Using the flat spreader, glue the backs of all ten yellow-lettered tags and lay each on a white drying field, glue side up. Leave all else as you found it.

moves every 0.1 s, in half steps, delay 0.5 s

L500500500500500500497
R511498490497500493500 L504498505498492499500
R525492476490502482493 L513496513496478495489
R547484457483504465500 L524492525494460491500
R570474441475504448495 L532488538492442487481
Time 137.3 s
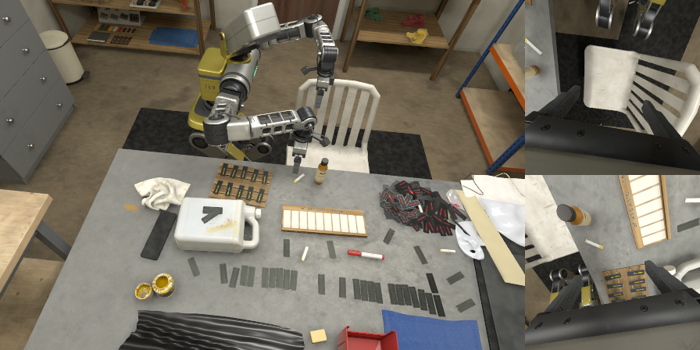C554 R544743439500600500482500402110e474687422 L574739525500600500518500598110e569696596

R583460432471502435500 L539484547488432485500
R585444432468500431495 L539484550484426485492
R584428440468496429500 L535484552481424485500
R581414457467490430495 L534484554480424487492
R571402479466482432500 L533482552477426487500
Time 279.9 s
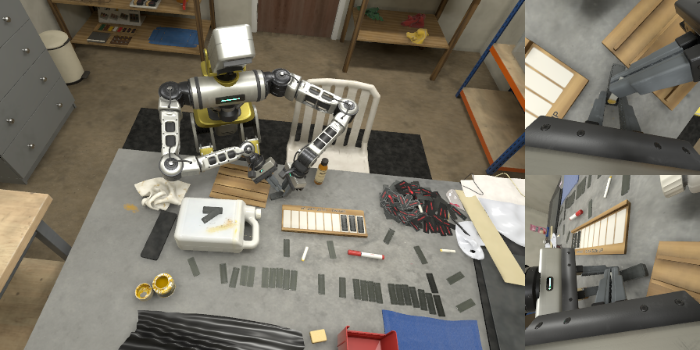C554 R531778428565561456425562475001e428742426 L535788431467594489468500595023e597729494

R463506485e468486497
R462506487
R464506487
R468506488
R472506490
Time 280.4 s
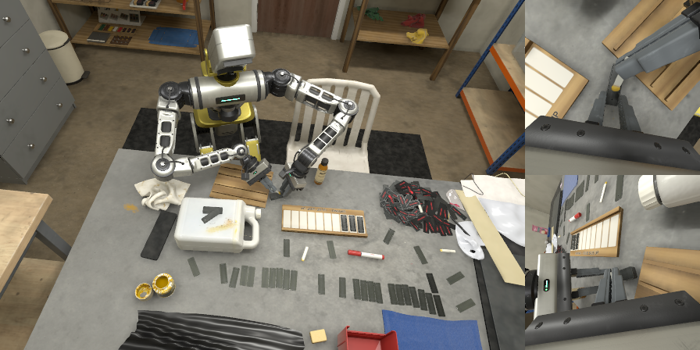C554 R525778426567560457427563475001e421742425 L535788431467594489468500595023e597729494

R479506492
R496506499
R512506503
R523506507
R533508510
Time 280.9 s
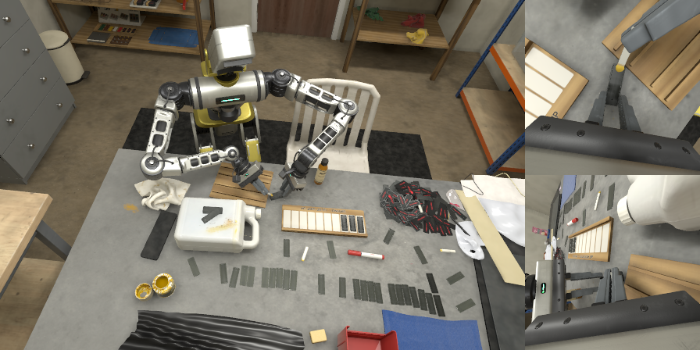C554 R517779423567560457427563475001e412741425 L535788431467594489468500595023e597730494

R535508510e538502497
R534508512
R534508512
R534508512
R534508512
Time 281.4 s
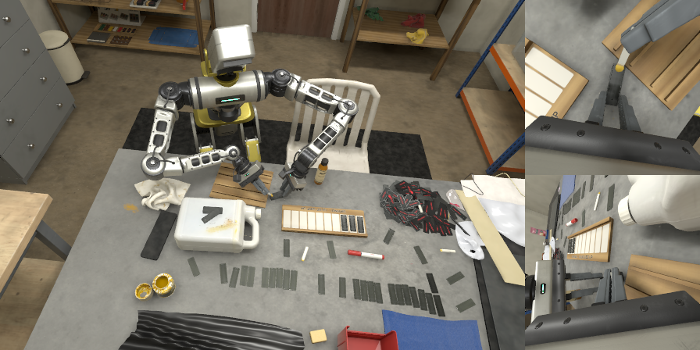C554 R518778424566561456426562475001e413741425 L535788431467594489468500595023e597730494

R534508512
R530508511
R522508509e523498500
R502508501
R485508495
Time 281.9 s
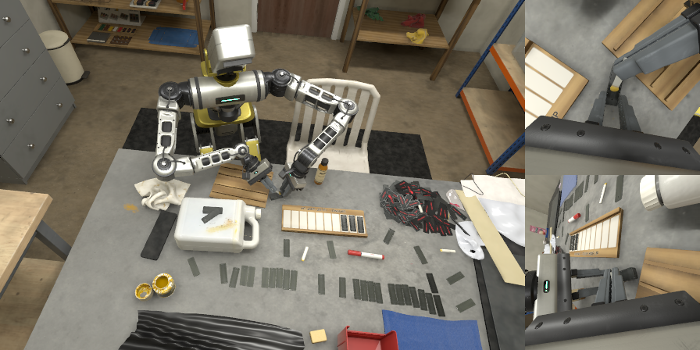C554 R527778426565561456425562475001e422742425 L535788431467594489468500595023e597730494

R469508491
R464508487
R462508487
R462506487
R462506487
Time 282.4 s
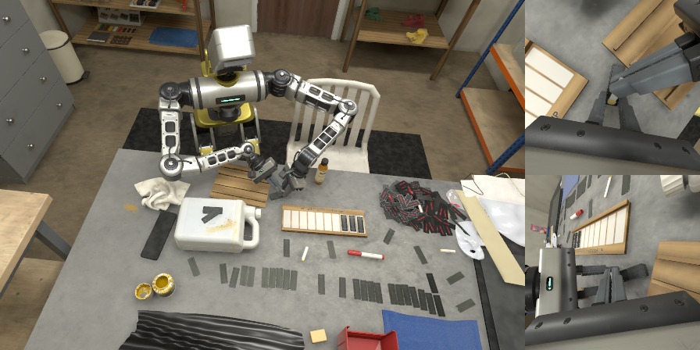C554 R531778428566561456426562475001e428742425 L535788431467594489468500595023e597730494

R464506487e470484497
R465506485
R467506486
R472508490
R479508492
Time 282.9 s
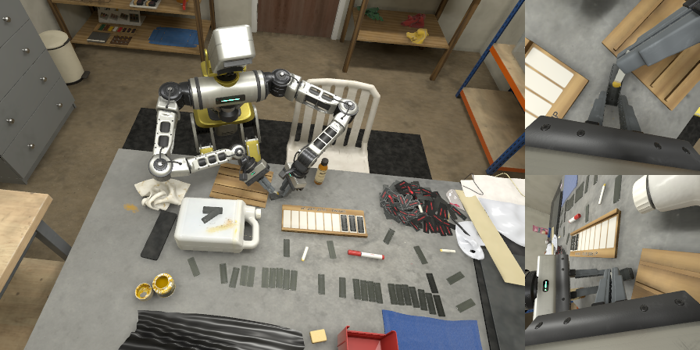C554 R523779426567560457427563475001e419742425 L535788431467594489468500595023e597730494

hold
hold
hold
R487484494
R481458488500500506500 L500498500
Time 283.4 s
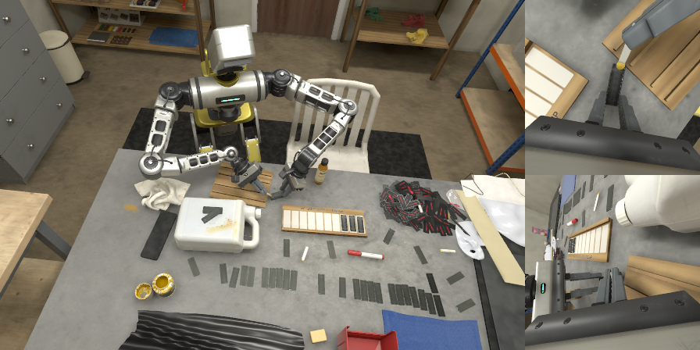C554 R516778423567560457427563475002e411740425 L535788431467594489468500595023e597730494

R474424476497498510500e483430489 L502484499500498500500
R467402463495498515500e474406488 L511468493500492500500
R461388457495496515500e470400497 L535472481501478498500
R455390453495496515500 L560484466501462498500e508484515
R449404445495496517500 L588494451502444499500e508486517
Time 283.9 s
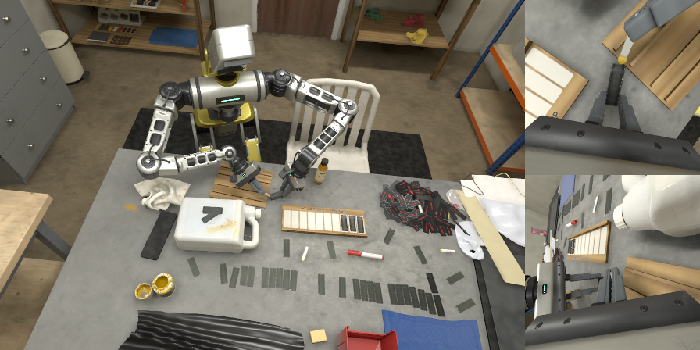C554 R514778423566561457426562475001e409739425 L535788431467594489468500595023e597730494

R443424439495496517500 L607498440502430499500e505490512
R432456428495496515500 L617504437502424499500e503496505
R423480417496496513500 L619500435501422496500e499494496
R413494407494496515500 L616498439501424496500
R408500402493496517500 L611498443501430496500
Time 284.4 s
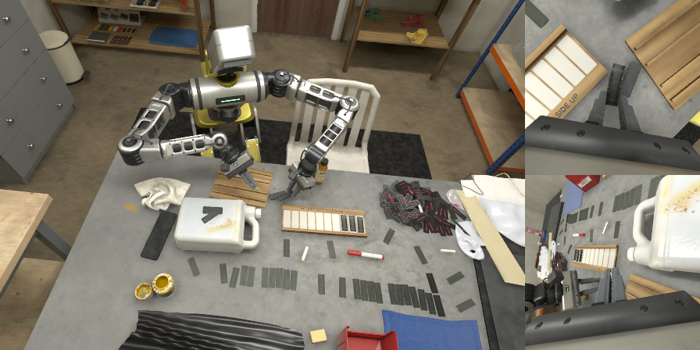C554 R504749411559568456419551470001e401717424 L545782425471594483448499585023e598727496

R407504399495496517500 L588500455501444496500
R405504397495496517500 L559500470501462498500
R405502399493496517500 L529500486501482498500
R405502399493496517500 L508500494500494500500
R406502401493496517500
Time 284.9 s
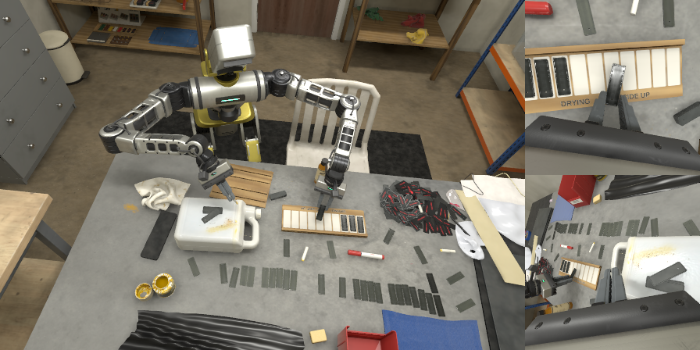C554 R485740392551573455415538465001e387709431 L574782410487595471407498537023e598725496

R408506402493496517500e510496495 L498500499
R413522405493496517500
R417540413493496517500
R427566424493496517500
R436576433493498517500
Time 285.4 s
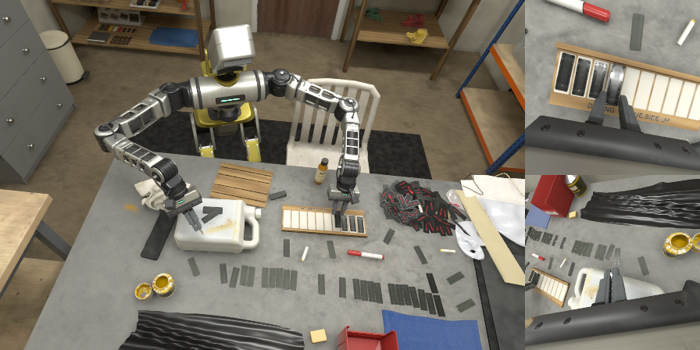C554 R457741361540578452411521460001e381712434 L588782403497595470400499507023e596725492

R455566449494498513500
R470546466495498509500
R486524483
hold
hold
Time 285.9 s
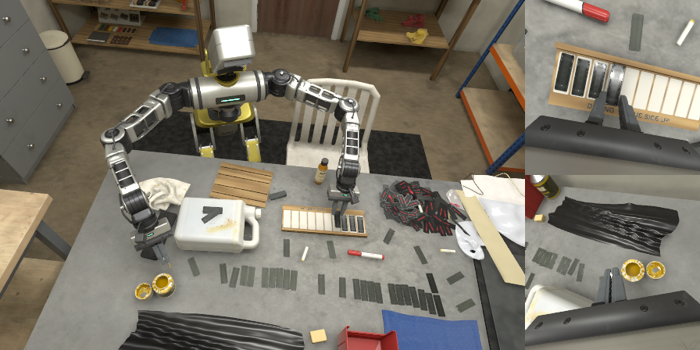C554 R435752338531581450411506455001e386715431 L588782403497595470400499507023e596725492

hold
R500514500 L500514500
R502530501 L500528500
R502548499 L500532500
R502554499 L500524500
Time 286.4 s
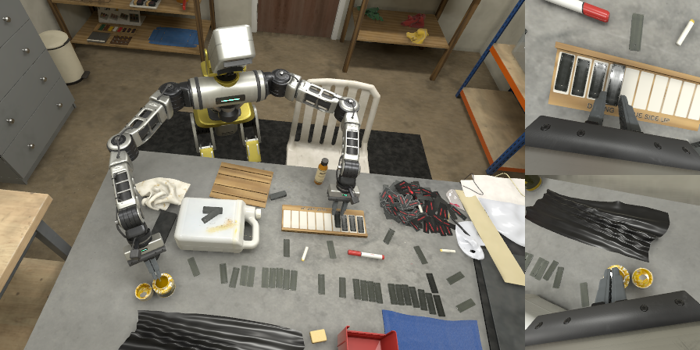C554 R429760331527581448411500454001e390719428 L588782403497595470400499507023e596725492

R502550499 L500514500
R502536499e504508499 L500504500500500500510
R500520500 L500500500500500500507
R500504500
hold
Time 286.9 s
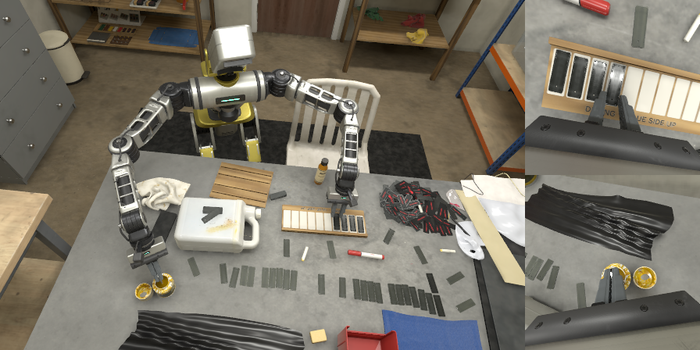C554 R429766331527581448411500454001e391722428 L588787403497595470400499507023e596727491

L500500500
hold
R500498500 L500498500
R500496500 L495482503500502500500
L488468507500508500500
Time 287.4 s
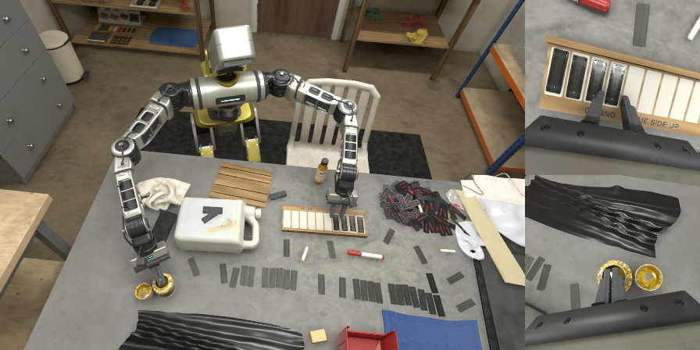C554 R430774331527581448411500454001e391725428 L588789403497595470400499507030e596728491

R500498500 L463472518500522500500
R500498500 L438486532500540500500
L411492547498558501500
R500498500 L392494556497570503500e511494526
R500498500 L382494561497576503500
R500498500 L381494563499578502503
R500496500 L383496563499576502500
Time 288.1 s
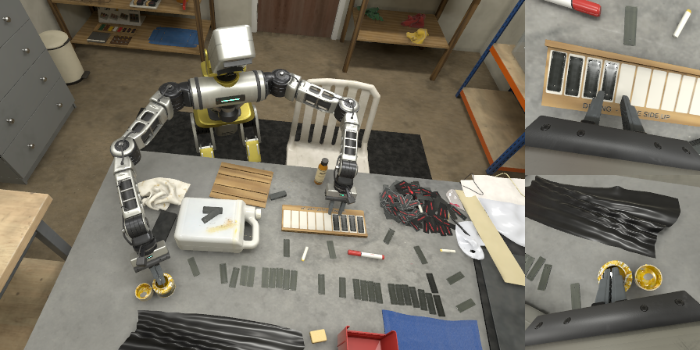C554 R430774331527581448411500454001e391724428 L585784404496595470401499512030e597726493

L391496559499570504500
R500498500 L415496546499554502500
R500498500 L442496533499538502500
L470498516499520502500
R500498500
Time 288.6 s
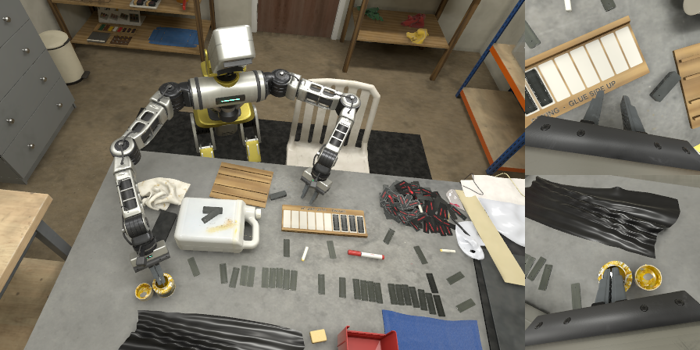C554 R430773331527581448411500454001e391724428 L558782418478594476425500566031e599726498

hold
L500500500
hold
hold
R500498500
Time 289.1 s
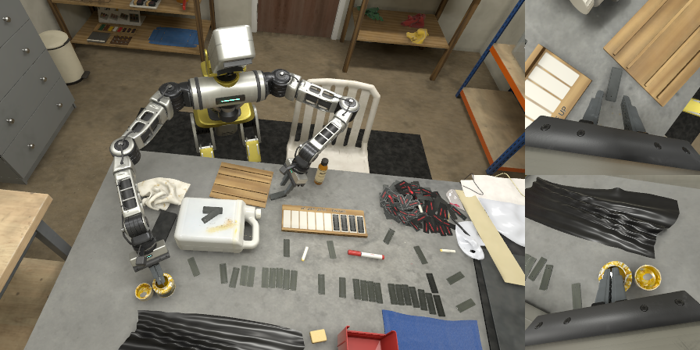C554 R430772331527581448411500454001e391724428 L535781431467594489468500595033e597727494

hold
R500498500
R500498500
hold
R500498500
R500496500
hold
R500498500
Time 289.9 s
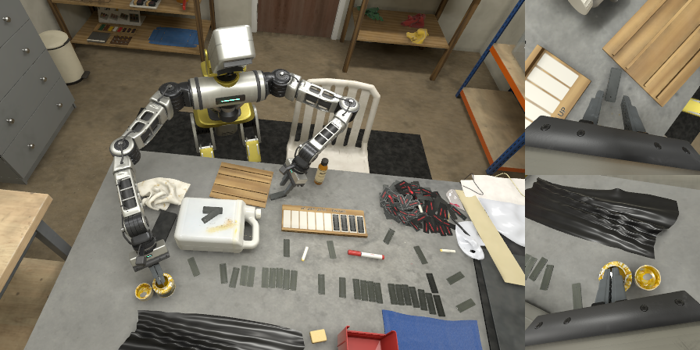C554 R430772331527581448411500454001e391724428 L535781431467594489468500595033e597727494

R500494500
R500476500
R502454501
R508432507
R519418520501500496500
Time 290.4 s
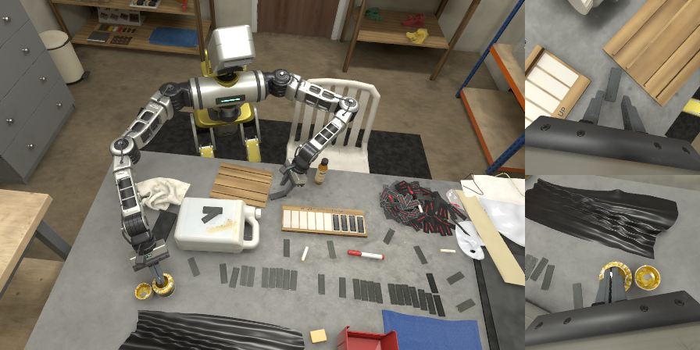C554 R430771331527581448411500454001e391723428 L535781431467594489468500595033e597727494

R537418538502502492500
R552428555505504489500
R570444573506504485500e472470517
R583458587507504483500
R589476595507504483500
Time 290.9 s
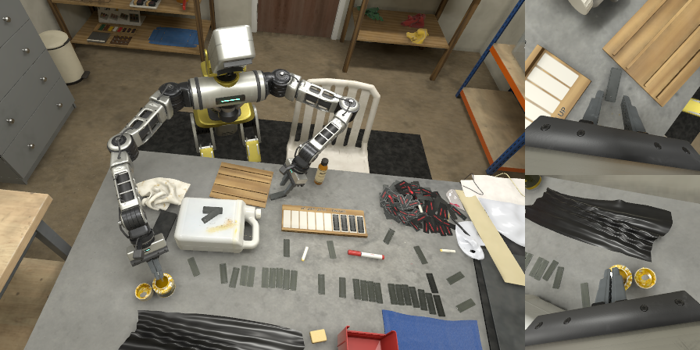C554 R431759332527581448411500454001e390719428 L535781431467594489468500595033e597727494

R592490598507502483500
R594500599507502483500
R592502598507504483500e500498500
R594502599507504483500e510492495
R594500599507504483500e518496489
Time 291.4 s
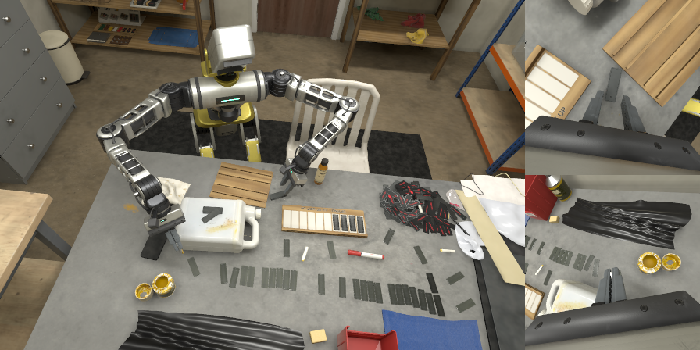C554 R448743351535579450410513458001e383712432 L535781431467594489468500595033e597727494

R592500598507504483500e525496485
R590500598507502483500
R587502593505502483500
R585506588505504483500
R574526580506504485500 L500500500
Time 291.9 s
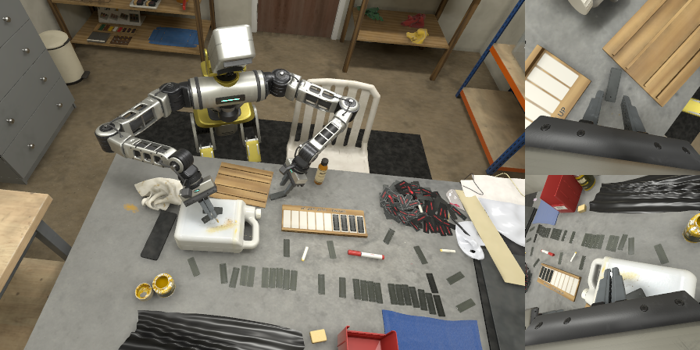C554 R473742378545576453412529462001e382711433 L535781431467594489468500595033e597727494

R565550569506504485500e550526479
R554576556506504485500
R544594549506504485500
R539602545505502485500
R538600540505502485500e530586503
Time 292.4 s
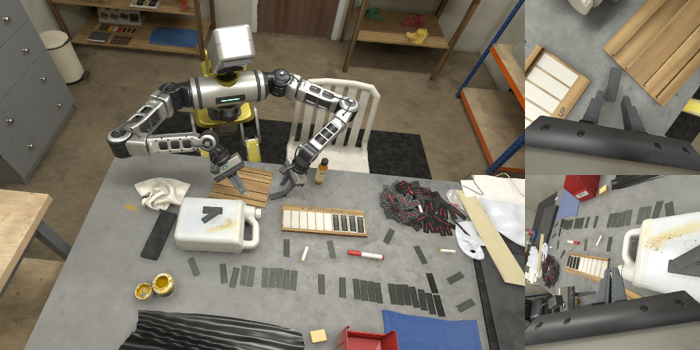C554 R495743402554571454416543467001e393711427 L535781431467594489468500595033e597727494

R530578532503502488500e521570506
R519552520502502492500e515546506
R507526511
R503508505501500498500
hold
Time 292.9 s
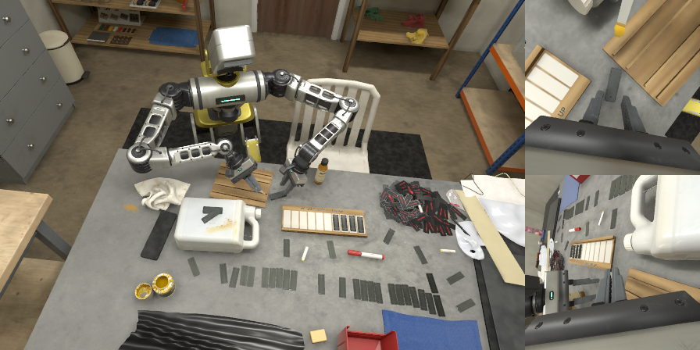C554 R510767418563565456422557473001e405726424 L535781431467594489468500595033e597727494

hold
R508500500 L500516500
R517500505 L500530500501500498500
R529502509 L500532500
R538502511 L500526500
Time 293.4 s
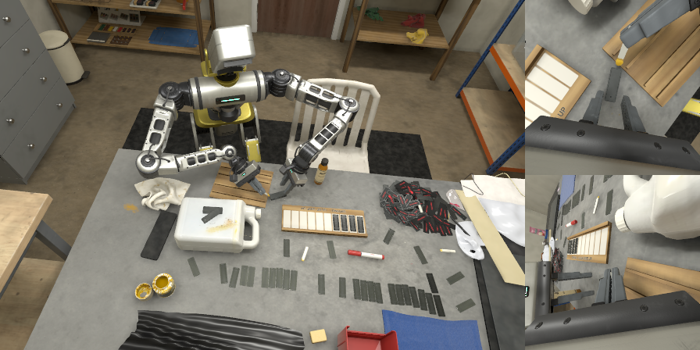C554 R514776422565562457425561475001e409737425 L535781431467594489468500595033e597727494

R544504515498500499500 L502518501
R542506514e548506500 L500510500
R534508512 L500504500
R527508508 L500502500500500500467
R521508508
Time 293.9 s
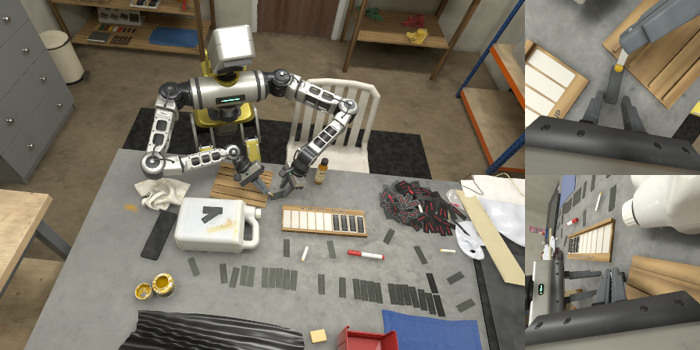C554 R518777423566562457425561475001e413738425 L535786431468594489468500595033e597728494

R519504506
R521506508
R522508509
R509508505
R496510501 L488502499
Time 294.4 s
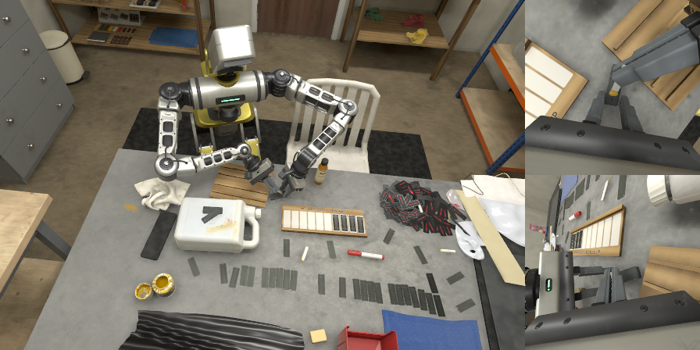C554 R528779427566561456425561474001e424741425 L535788431468594489468500595015e597730494

R485510495e475500499
R473508492e468494497
R465508490 L496504501
R460508486
R457508483
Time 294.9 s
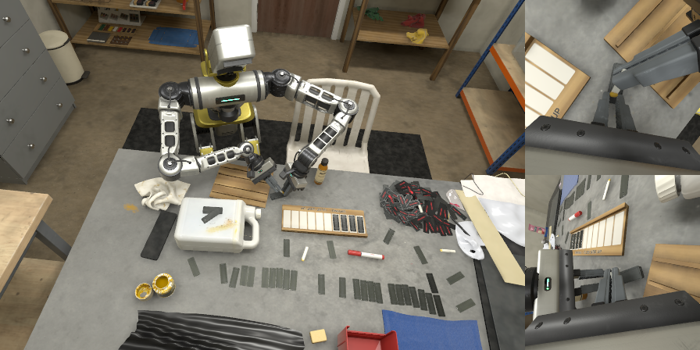C554 R530778427565561455425561474001e427741425 L537788431470595489467500594013e597729494

R452506479 L520506502
R457502483
R468504488
R481506492
R492506498
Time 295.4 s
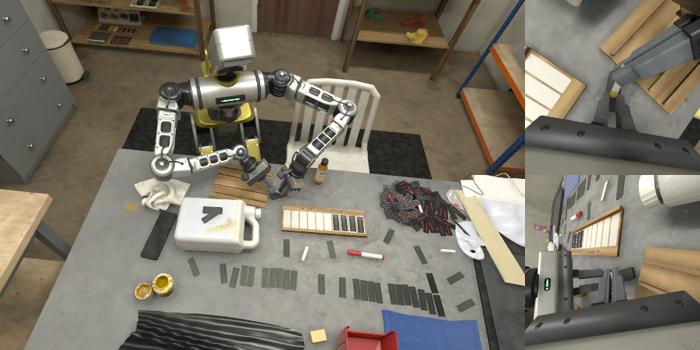C554 R525779427569559458428564473002e420742425 L533788430465593489469500595013e596730493

hold
R500500500500500500500 L500500500500500500500
hold
hold
hold
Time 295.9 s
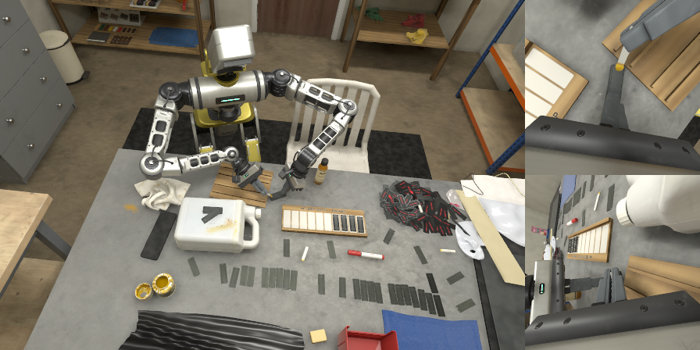C554 R517779423567561456426562474001e411741425 L535788431467594489468500595000e597730494

hold
R498492499 L500486500500500500510
R496482499500498500500 L500472500500498500532
R489484495499494502500 L501468502500494500500
R484494491501492502500 L501470504500492500500
R487498494 L499482504501494498500
L499494502
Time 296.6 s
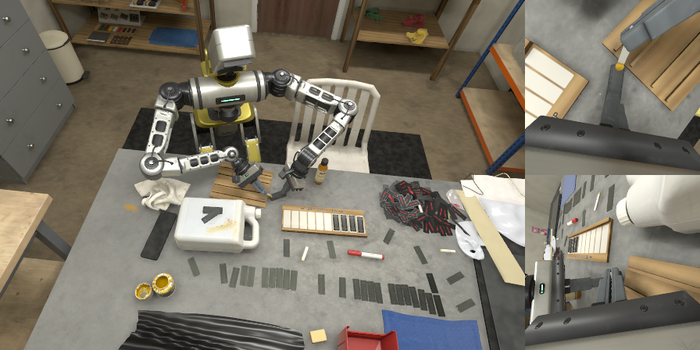C554 R517779423567560456426562474001e411741426 L535788431467594489468500595000e597730494

hold
hold
R510502503 L498516499501496502500
R519502506498500499500 L498530499501492502500
R530502511498498499500 L499532502
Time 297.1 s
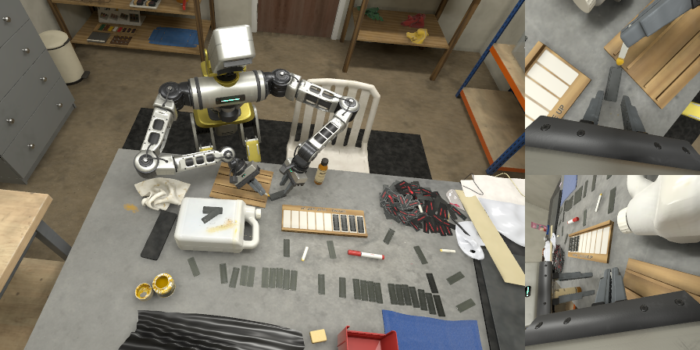C554 R514776422568561460427562471001e407737425 L535781431468594487463500593032e598727495

R539504516498496499500e543504496 L498526501
R543508517e549508498 L500518500
R541508516498500499500e546510499 L501510498
R531508513498500499500 L500504500
R522508511
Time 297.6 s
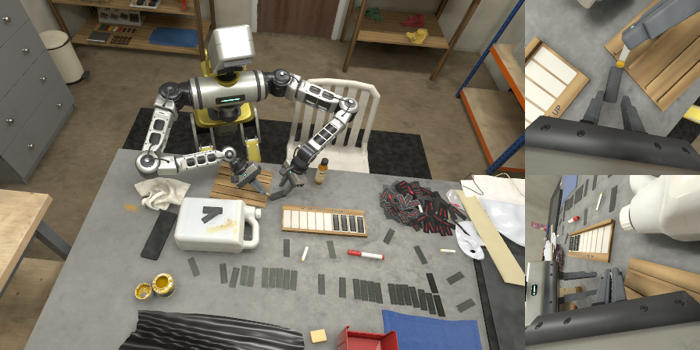C554 R516776423568561459427562471001e409738425 L535784431468594487461499592032e597728495

hold
R502502501
hold
L500500500500498500468
hold
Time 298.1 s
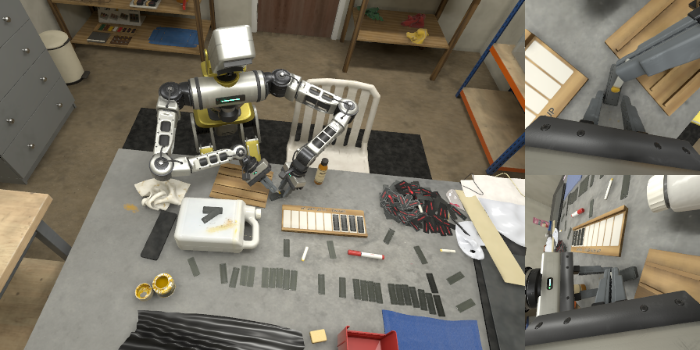C554 R526778427569560459428561469001e421740425 L535788431468594487460499592032e597730495

L500502500500500500500
hold
hold
hold
hold
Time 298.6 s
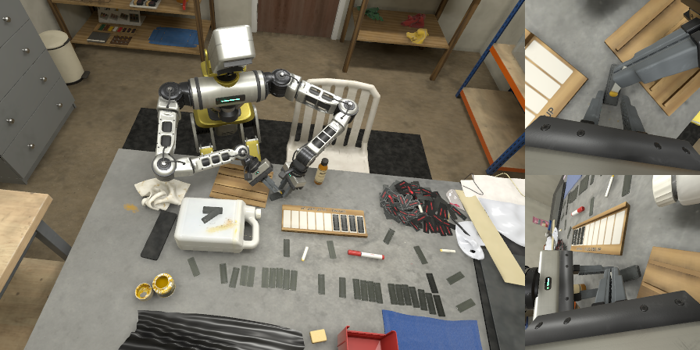C554 R528779427569560459428561468001e422741425 L535788431468594486460499592017e597730495

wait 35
L500500500500500500519
hold
L500500500
L500498500
L501486498
R498498499 L501472498
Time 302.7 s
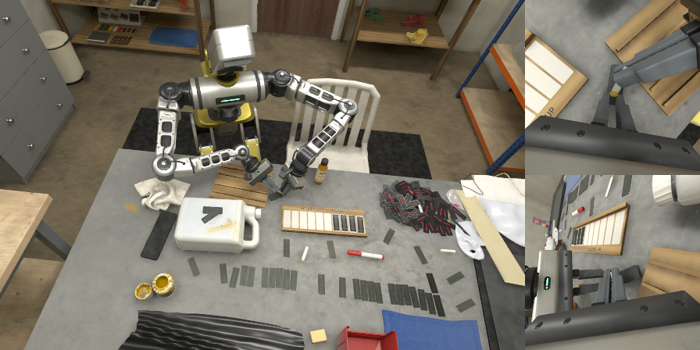C554 R528779427569560459428562469001e422741425 L535788431468594486460499591013e597730495

R489492495 L500466500
R478486489 L500468500
R460488482
R444494477e437480500 L500494500
R448496478e441482503
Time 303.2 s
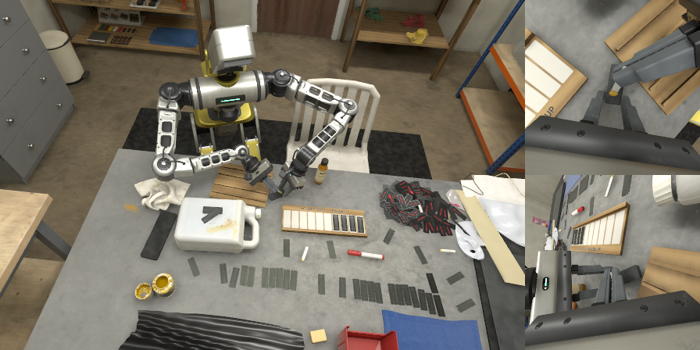C554 R528779427569560459428561468001e422741425 L535788432468594487460499591032e597730495

R461498482
R480500490
hold
R500500500
hold
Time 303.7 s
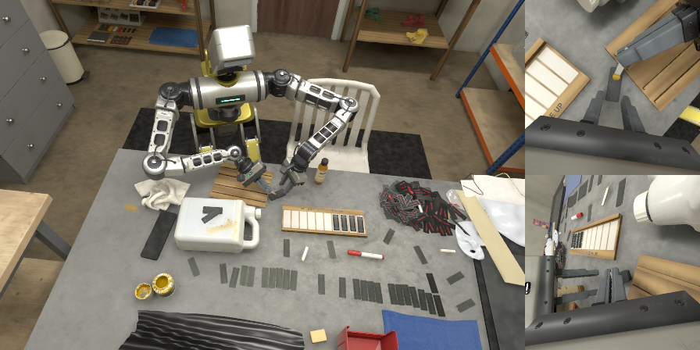C554 R519776424569560459428561468001e412738425 L535781432468594487459499591032e598727495

L496502499500500500506
L483514495500496500500
L472526490499490498500
L473536492499490498500
L483540495500494500500
L492536498
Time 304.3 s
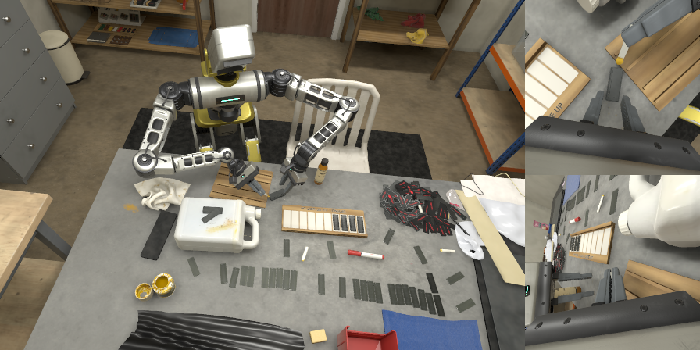C554 R514776421569560459428561468001e406737425 L535781432468594486460499591032e598727495

L498528499500500500503
L500516500
hold
hold
hold
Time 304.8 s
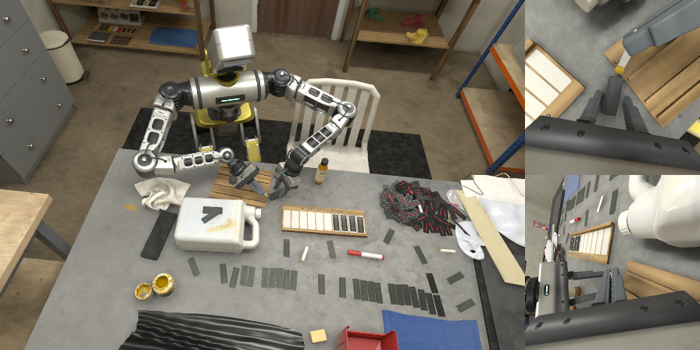C554 R514776421569560459428561468001e406737425 L529788430470594484454500589038e595731491

hold
L500502500
L500500500500500500484
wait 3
L500500500500500500475
hold
